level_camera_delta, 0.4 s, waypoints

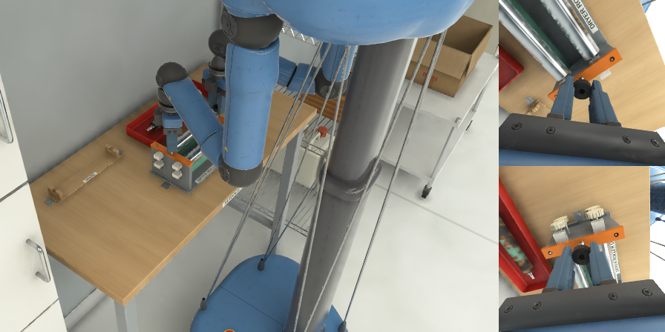R -6 1023 1352, 0 100 0, 76 0 -65, 26. L -126 1024 1170, 0 100 0, 16 0 -99, 26. Base. Camera 1992, 6 68 73, 100 -9 0

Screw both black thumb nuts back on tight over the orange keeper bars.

R501512500500500500490 L500512499500500500490 B500501500
